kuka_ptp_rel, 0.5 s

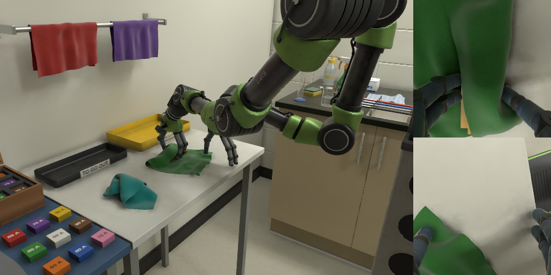R joints -11 1 107 -15 -75 -157, 513 -164 20, -7 0 -100, -97 23 7, 126, tips 0 -73 145, 12 71 147, -12 71 147. L joints -31 38 52 -22 -56 -144, 673 -88 18, 0 0 -100, 100 -3 0, 46, tips 0 31 145, 12 -33 146, -12 -32 147. Torso joints 660. Base. Camera -88 822 549, 52 -77 -37, -83 -56 2

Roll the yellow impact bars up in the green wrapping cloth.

R: PTP_REL {A1 -4.22, A2 -1.07, A3 1.19, A4 -3.14, A5 -1.87, A6 5.33}
R: GRIP(124.1)
L: GRIP(31.5)
